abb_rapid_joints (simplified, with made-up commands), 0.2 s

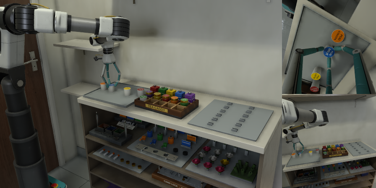R joints 78 47 -100 111 75 -76 71, 529 -192 52, 0 0 -100, 100 -9 0, 40, tips 0 -26 200, 23 13 200, -23 13 199. Torso joints 496. Base. Camera -708 -1270 604, 77 53 -36, 55 -83 -4
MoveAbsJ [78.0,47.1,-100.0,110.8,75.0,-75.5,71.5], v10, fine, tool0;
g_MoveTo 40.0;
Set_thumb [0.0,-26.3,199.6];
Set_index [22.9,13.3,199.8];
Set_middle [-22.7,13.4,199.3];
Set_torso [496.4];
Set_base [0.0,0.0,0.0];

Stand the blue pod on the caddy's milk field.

MoveAbsJ [78.2,47.1,-99.9,110.8,75.1,-75.7,71.5], v10, fine, tool0;
g_MoveTo 25.0;
Set_thumb [0.0,-23.9,199.2];
Set_index [18.4,11.2,198.6];
Set_middle [-18.7,10.4,198.3];
Set_base [0.0,0.1,0.0];
